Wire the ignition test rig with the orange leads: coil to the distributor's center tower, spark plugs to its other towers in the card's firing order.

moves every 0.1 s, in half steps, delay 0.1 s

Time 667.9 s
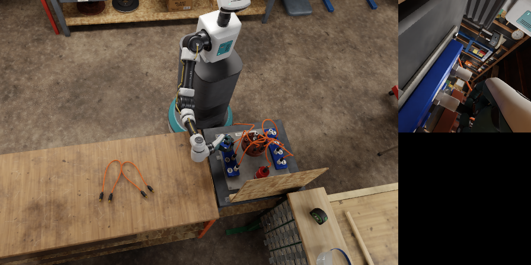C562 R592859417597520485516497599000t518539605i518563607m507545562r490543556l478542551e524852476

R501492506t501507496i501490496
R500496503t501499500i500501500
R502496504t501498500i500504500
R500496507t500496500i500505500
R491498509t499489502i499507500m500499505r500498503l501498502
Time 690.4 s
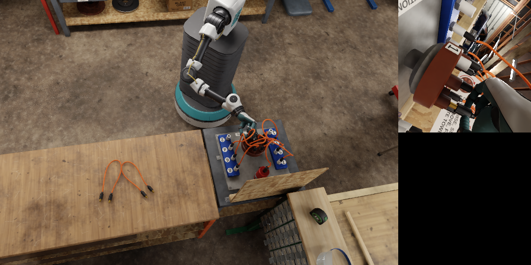C562 R607844421485515402599494484002t517536605i518560607m507545562r490543556l478542551e530846522

hold
R499504502
hold
hold
R500498503
R500492503
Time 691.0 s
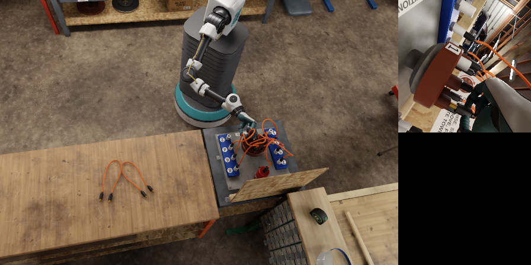C562 R607844421485515402599494484002t517536605i518560607m507545562r490543556l478542551e530846522

R502488501
R502484501
R500484503
hold
hold
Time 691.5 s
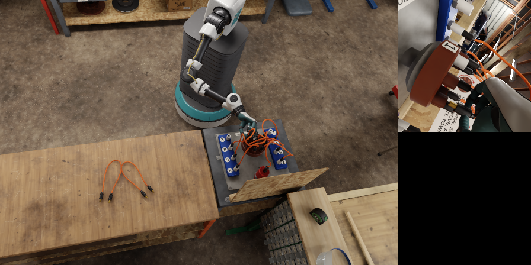C562 R607842421485515402599494484002t518536605i518560607m507545562r490543556l478542551e529845521

hold
R499500504499502502500
R498502506
R499506504500500503500
R499506504
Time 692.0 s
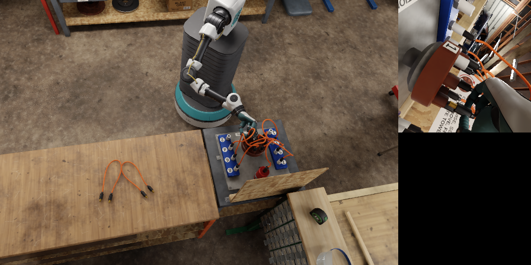C562 R607843422484514402599495484002t518536605i518560607m507545562r490543556l478542551e529846522

R500508503
R500508503
hold
hold
hold
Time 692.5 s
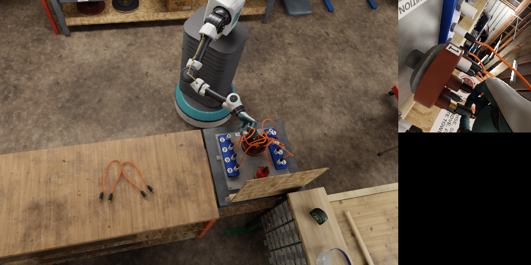C562 R607844422485514402599496484002t517536605i518560607m507545562r490543556l478542551e530847522

R497500500
R499494502
R499490502
R500484503
hold
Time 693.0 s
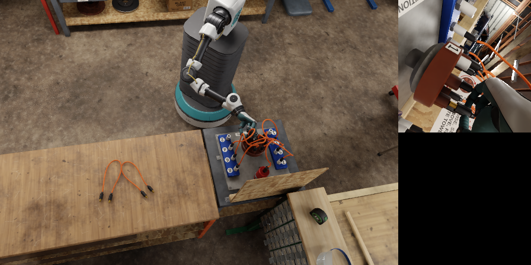C562 R607844421485515402599496484002t518536605i518560607m507545562r490543556l478542551e529846522

hold
hold
hold
R499490502498500499500
R499486502498500496500
R499484502498500489500
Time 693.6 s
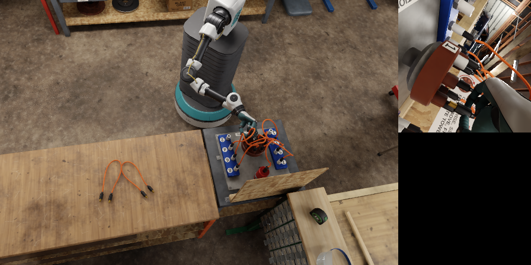C562 R607842422485514402599496484002t518536605i518560607m507545562r490543556l478542551e529845521

R499482502497500480500
R500482500496500475500
R500484500496500472500
R500488500496500475500
R500490503496500482500
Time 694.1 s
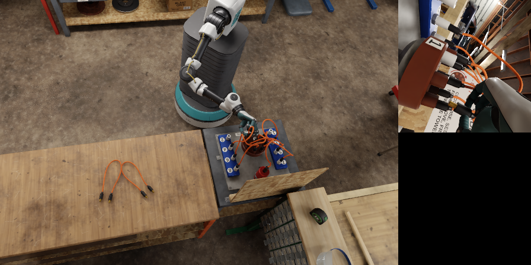C562 R607839421487514402596478484002t518536605i518560607m507545562r490543556l478542551e527842521

R500492503497500490500
hold
hold
hold
R500496503501500506500
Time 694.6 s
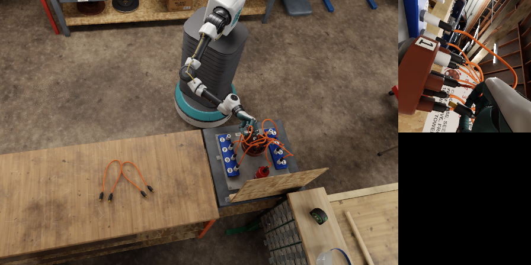C562 R607838421488514402594470485002t518536605i518560607m507545562r490543556l478542551e527841521

R500498503502500514500
R502500504503500522500
R502502504503502527500
R502504504503502530500
R502504504503500527500
